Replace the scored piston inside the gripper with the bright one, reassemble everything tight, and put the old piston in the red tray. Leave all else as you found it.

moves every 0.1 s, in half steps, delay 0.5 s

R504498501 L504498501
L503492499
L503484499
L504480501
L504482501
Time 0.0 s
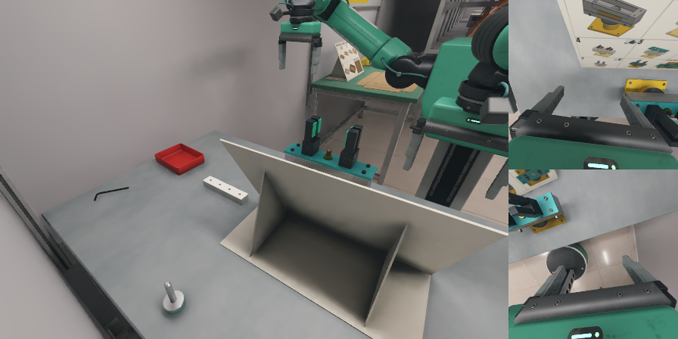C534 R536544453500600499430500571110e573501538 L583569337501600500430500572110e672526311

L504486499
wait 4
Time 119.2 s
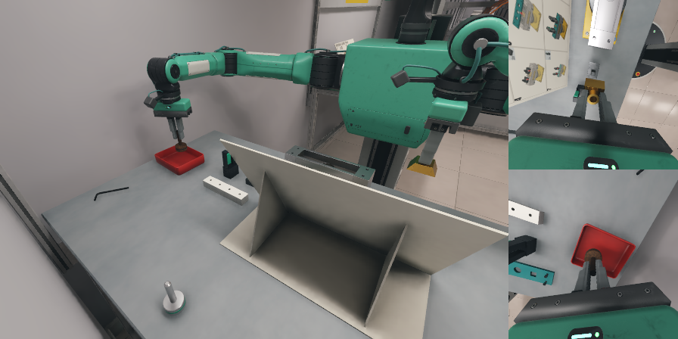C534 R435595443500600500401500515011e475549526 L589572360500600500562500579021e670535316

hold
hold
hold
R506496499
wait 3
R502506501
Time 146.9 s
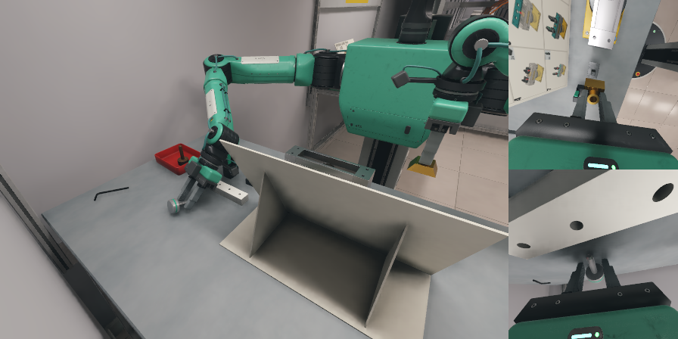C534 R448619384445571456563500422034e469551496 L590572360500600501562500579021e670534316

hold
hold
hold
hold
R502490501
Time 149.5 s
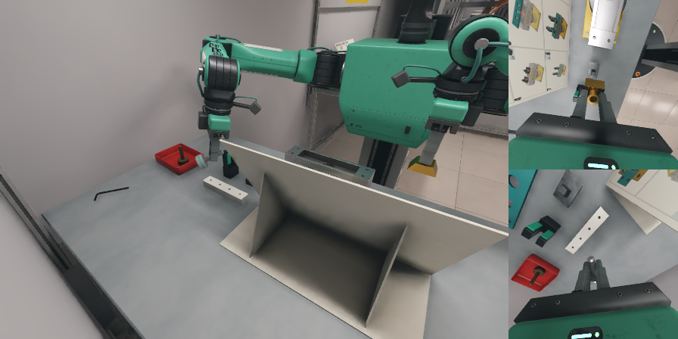C534 R473586394483598496523500403011e470535489 L590572360500600500562500579021e670534316

R570478508500524470500
R569478505499524469500
R570480503497522470500
R570482503496522469500e499508512
R570482501496522469500e499506514
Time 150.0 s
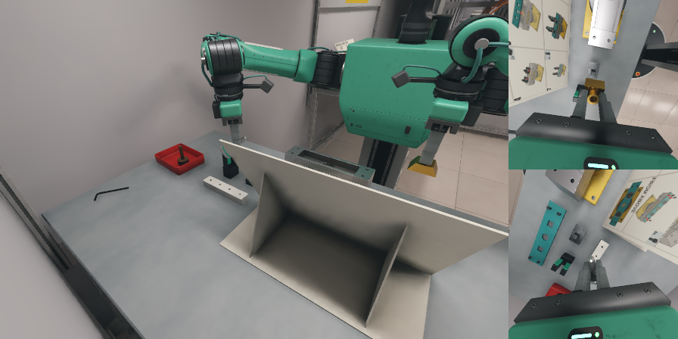C534 R491579398510599500503500400011e470533488 L590572360500600501562500579021e670534316

R570482498493522470500
R572486495492524471500
R573486493492524471500
R572488492490522470500
R571490489487522470500e498516519
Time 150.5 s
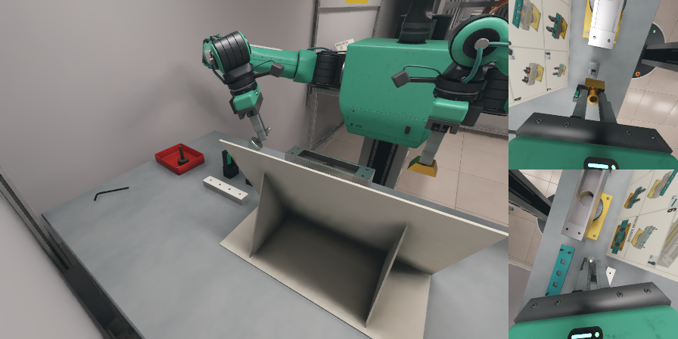C534 R509574398536593494482500402011e470535491 L590572360500600501562500579021e670534316

R570492488486522472500
R571494486486522472500
R571498483486524472500
R567502481485524473500
R559508482484520478500e498518506
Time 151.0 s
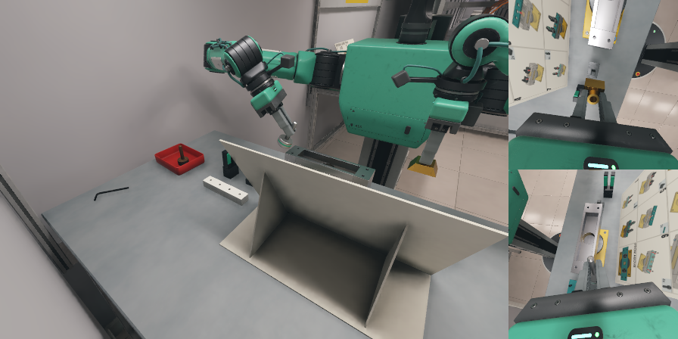C534 R527571396556580478463500407011e469539496 L590572360500600501562500579021e670534316

R548512486485518481500e500516503
R532514491489514484500e500516503
R518516496493508490500
R507514500
R503512502498502499500
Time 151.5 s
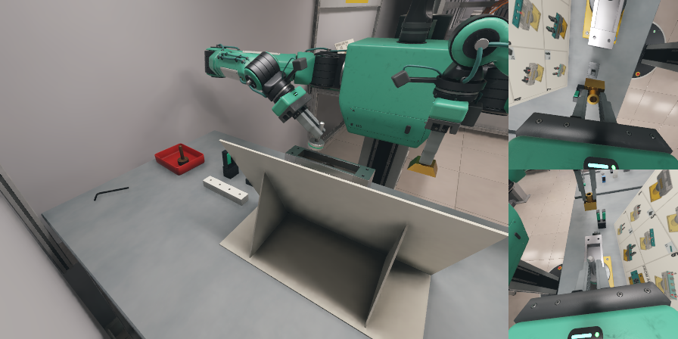C534 R544571392567560456445500417011e469544499 L590572360500600501562500579021e670534316

R502508501
R503504500
hold
hold
hold
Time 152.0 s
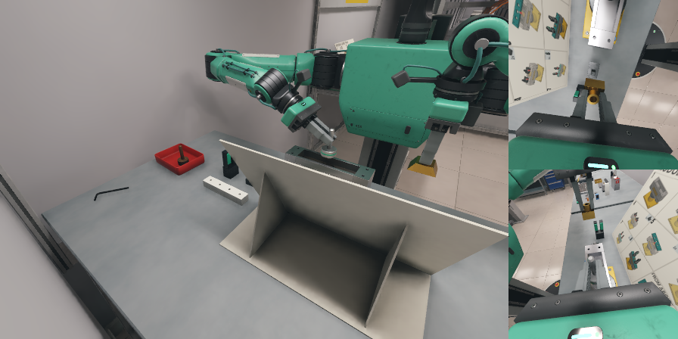C534 R550574390568550447438500421011e469548501 L590572360500600501562500579021e670534316

R503504500
R504512498
R503520500
R502524501
R502526501
R502524501
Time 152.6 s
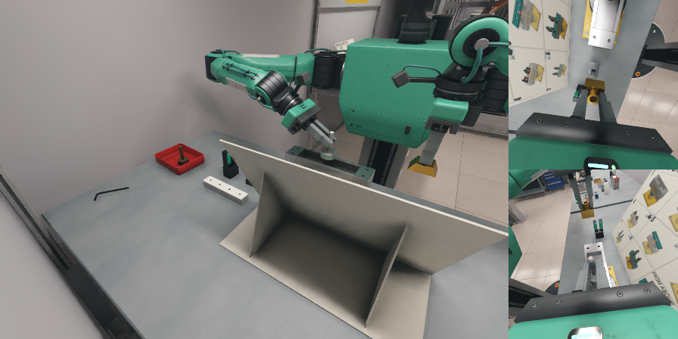C534 R550576390568550446438500422011e469548501 L590572360500600501562500579021e670534316

R503520502
R503514502
R502508501
R502504501
hold
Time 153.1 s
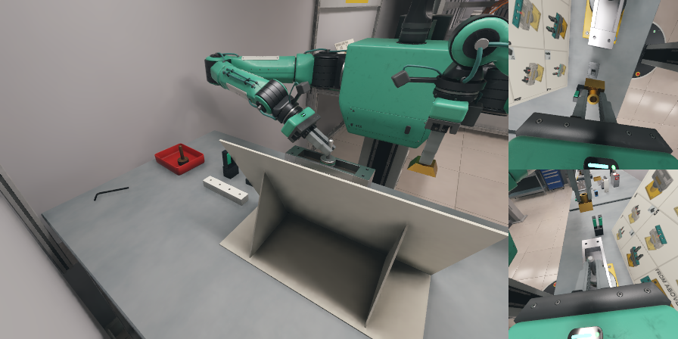C534 R550582389568550446438500422011e469551500 L590572360500600501562500579021e670534316

hold
R503506502
R503514502e499500494
R502518501
R502516501
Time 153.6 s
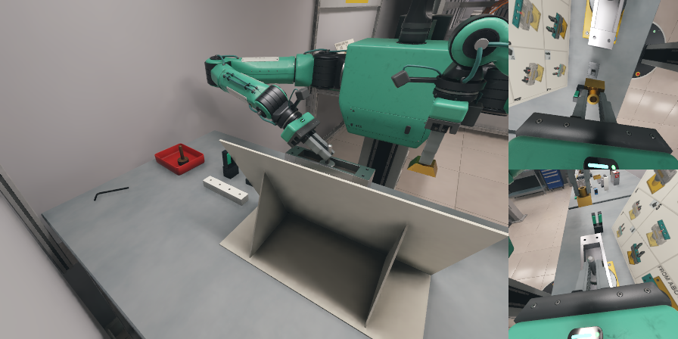C534 R550585389568550446438500422011e469552500 L590572360500600501562500579021e670534316

R502512501
hold
hold
hold
R502504501500500500510
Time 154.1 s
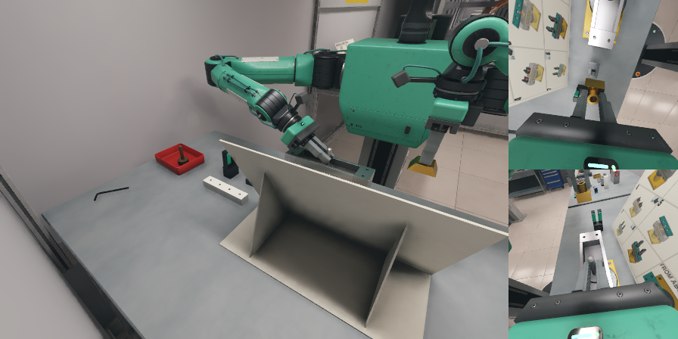C534 R550588389568550446438500422011e469552500 L590572360500600500562500579021e670534316

R502504501500500500508
hold
hold
R503494502
R503488502
R502478501 L495496506
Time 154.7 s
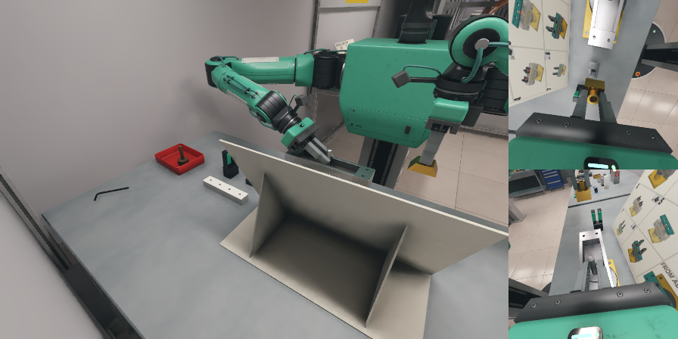C534 R550589389568550446438500422021e469553500 L590572360500600501562500579021e670534316

R502466501 L486496515
R502454501 L471494525
R502444501 L456492537
R487450507504500505500 L440490550
R457468520510500513500e504472521 L425492561
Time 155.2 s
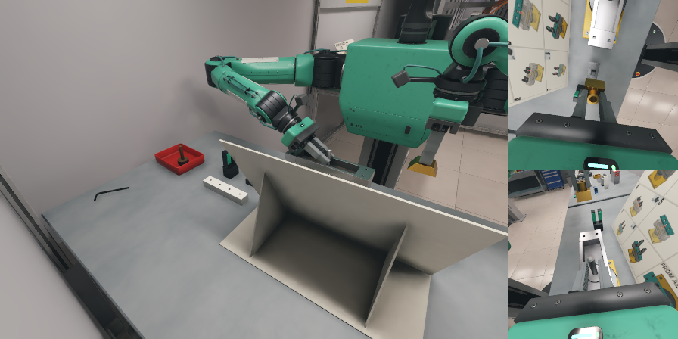C534 R550588389568550446438500422019e469553500 L590572360500600500562500579021e670534316

R431490531519500525500e506466525 L415492569
R419510537525498534500e505468519 L413492572
R416522537531498539517e503470510 L418494568
R415530536532500540500e503472500 L423498565
R416536537533500543500 L433504555
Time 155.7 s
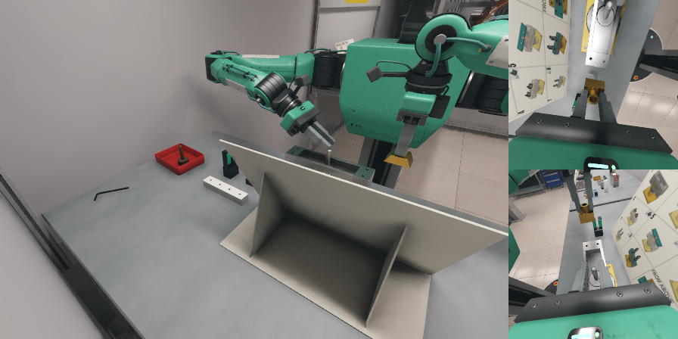C534 R548576390566553447438500422019e469549501 L578571369500600500562499579021e657532317

R416540537533500543500 L447508543
R420544535533500543500 L465510529
R425550533533500543500 L483508515
R434556530530500540500e499484472 L496504505
R442560526528500536500 L503500500e500500500
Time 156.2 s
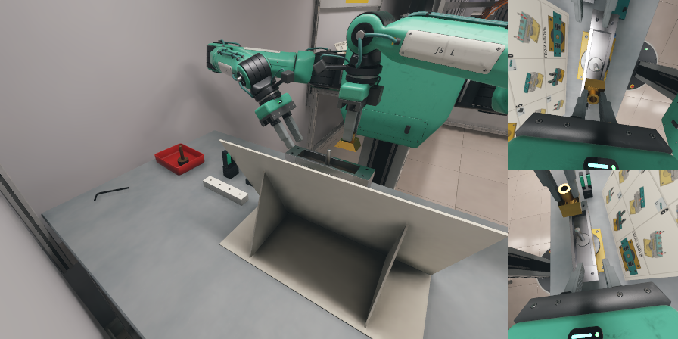C534 R526581399546581464438500421036e470541506 L556570386501600500562499579021e629527325

R457556520523500530500 L504498501e502494501
R473552512516500522500
R488538506509498514500
R498522503
R502510501
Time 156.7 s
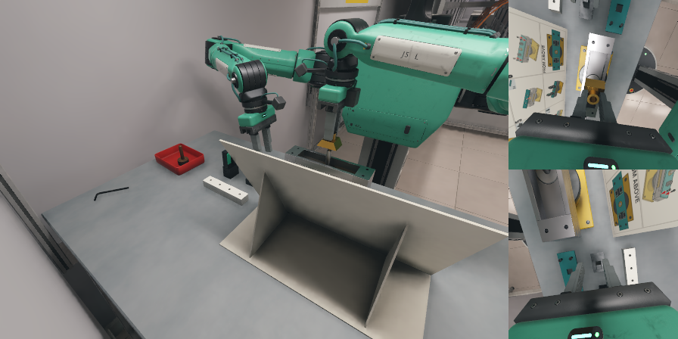C534 R506594408513599489438500422036e470537503 L549573392500600501562499579021e619528330

hold
hold
hold
hold
hold
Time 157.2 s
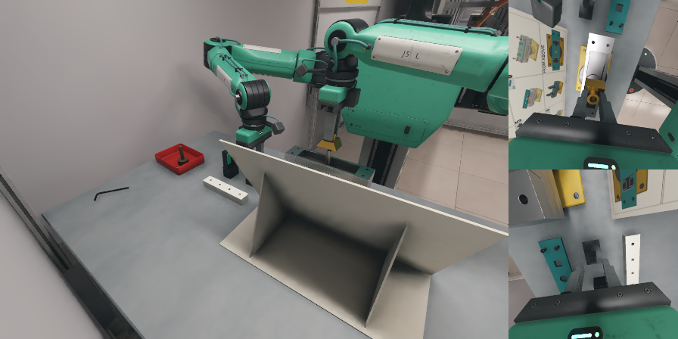C534 R500604410500600500438500421036e470537497 L549573392500600500562500579021e619527330

L504496498
hold
L506498499
L504498501
hold
R504500501
R504510501 L503502502
R503524500 L503508502
R502536501 L503512500
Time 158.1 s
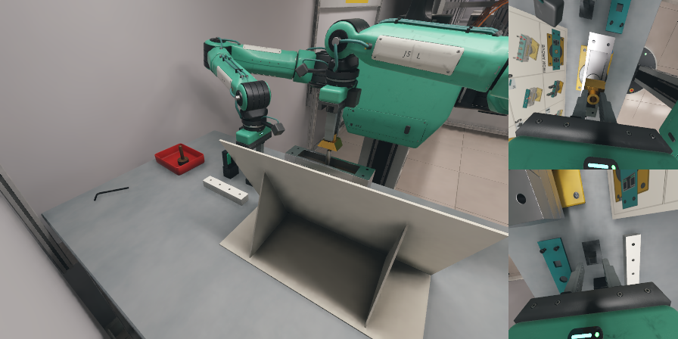C534 R500605410500600500438500421036e470538497 L549573391500600501562500579021e619527330

R503540500 L503514500
R504530501 L503520500
R503518500 L504526501
R503510500 L504528501
R503504500500500500464 L502528501
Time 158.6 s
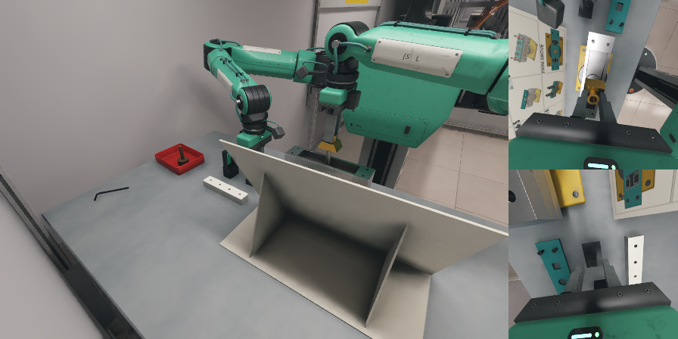C534 R500609410500600500438500421036e469539496 L550575392500600501562500579021e619528330

L502522501
L504516501
L503516500
L503518500
L503518502
